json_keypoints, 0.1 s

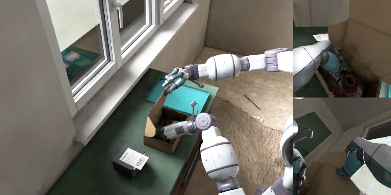R 689 -112 1011, 29 92 -27, -6 30 95, 33, tips 24 21 153, 21 96 155, 9 55 93. L 643 -2 832, 64 -31 -70, -42 -91 1, 0, tips 25 -50 152, 26 -65 155, 8 -56 79. Camera 230 791 1886, 40 -62 -68, -85 -52 -2
{"right": {"points": [654.7, -222.2, 1043.5, 690.7, -119.8, 985.7, 687.3, -103.8, 1036.5], "thumb": [24.3, 21.5, 153.4], "index": [21.1, 96.0, 154.7], "middle": [8.9, 54.5, 92.7]}, "left": {"points": [565.8, 34.8, 916.3, 638.7, -11.0, 832.1, 647.2, 7.1, 831.9], "thumb": [25.1, -49.8, 152.2], "index": [25.6, -64.6, 155.1], "middle": [8.4, -55.6, 79.1]}}

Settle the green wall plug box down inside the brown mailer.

{"right": {"points": [652.1, -224.2, 1032.1, 688.9, -118.6, 981.3, 677.2, -104.0, 1030.1], "thumb": [20.4, 21.6, 153.4], "index": [21.7, 93.6, 154.6], "middle": [8.9, 54.5, 92.8]}, "left": {"points": [567.5, 34.3, 910.9, 639.9, -11.0, 825.9, 648.4, 7.2, 825.9], "thumb": [22.5, -59.0, 148.8], "index": [26.9, -53.3, 150.8], "middle": [8.4, -55.1, 79.6]}}
